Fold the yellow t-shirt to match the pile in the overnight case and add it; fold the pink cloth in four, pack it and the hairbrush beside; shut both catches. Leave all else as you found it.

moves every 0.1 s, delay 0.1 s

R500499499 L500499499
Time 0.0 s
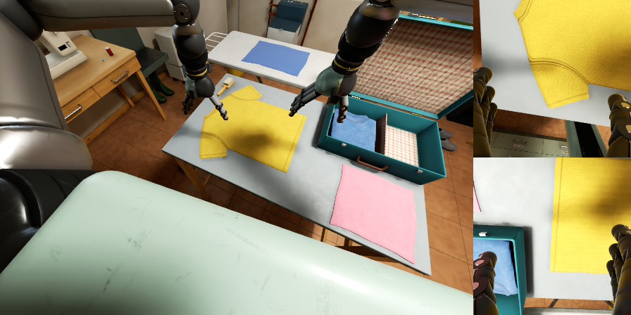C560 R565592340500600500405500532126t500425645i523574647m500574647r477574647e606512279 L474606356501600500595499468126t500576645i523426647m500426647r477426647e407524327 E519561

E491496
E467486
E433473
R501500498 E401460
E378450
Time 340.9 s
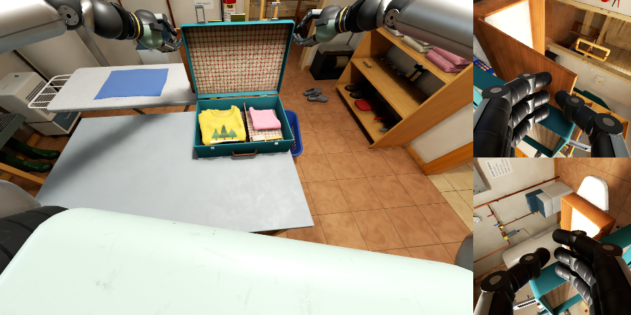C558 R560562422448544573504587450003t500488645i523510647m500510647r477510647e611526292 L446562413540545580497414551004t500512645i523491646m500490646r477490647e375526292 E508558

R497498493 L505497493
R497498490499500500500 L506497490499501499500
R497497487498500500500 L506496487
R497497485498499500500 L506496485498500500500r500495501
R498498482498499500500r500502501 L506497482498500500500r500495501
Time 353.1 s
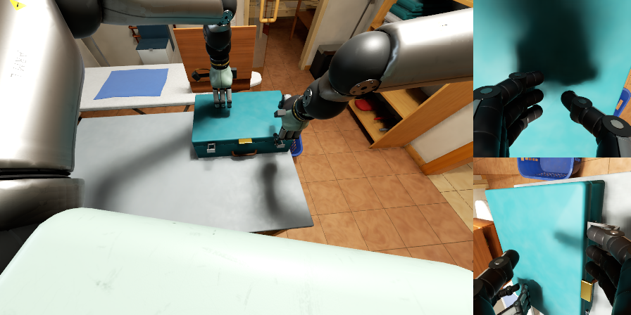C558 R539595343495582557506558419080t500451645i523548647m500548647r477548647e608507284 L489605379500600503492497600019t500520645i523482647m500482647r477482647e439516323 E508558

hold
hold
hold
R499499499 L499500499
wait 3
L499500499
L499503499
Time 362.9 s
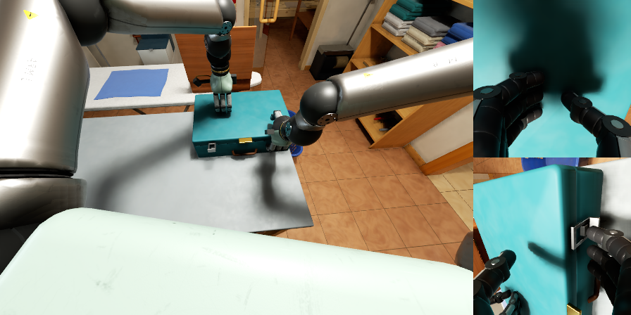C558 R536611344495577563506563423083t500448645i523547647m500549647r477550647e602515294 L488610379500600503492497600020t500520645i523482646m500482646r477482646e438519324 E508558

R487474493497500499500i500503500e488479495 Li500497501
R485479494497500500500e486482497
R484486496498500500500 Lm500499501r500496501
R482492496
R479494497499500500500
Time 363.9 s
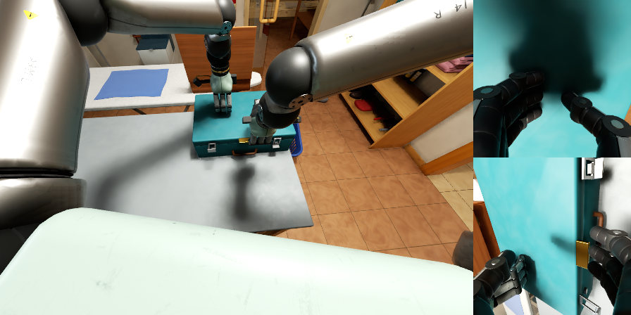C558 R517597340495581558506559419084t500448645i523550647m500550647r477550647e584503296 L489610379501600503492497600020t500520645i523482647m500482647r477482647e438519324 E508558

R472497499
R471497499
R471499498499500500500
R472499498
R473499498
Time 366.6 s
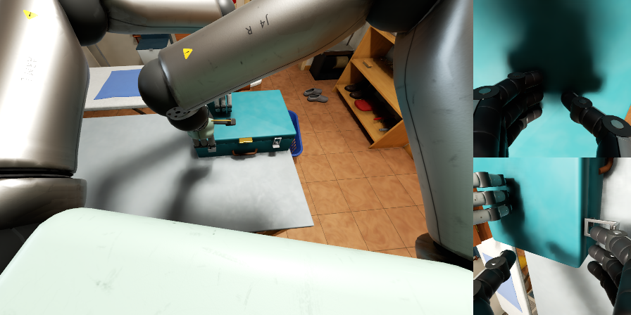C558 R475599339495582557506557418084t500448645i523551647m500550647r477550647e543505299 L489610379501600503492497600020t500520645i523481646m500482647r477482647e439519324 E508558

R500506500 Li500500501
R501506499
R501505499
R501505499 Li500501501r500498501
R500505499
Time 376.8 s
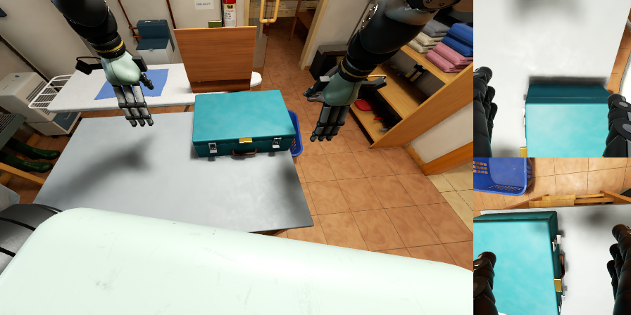C558 R559581335498598522508522403126t500424645i523574647m500574646r477574646e616499270 L433579347499600509493491599126t500576645i523426647m500426647r477426647e385501286 E508558

done
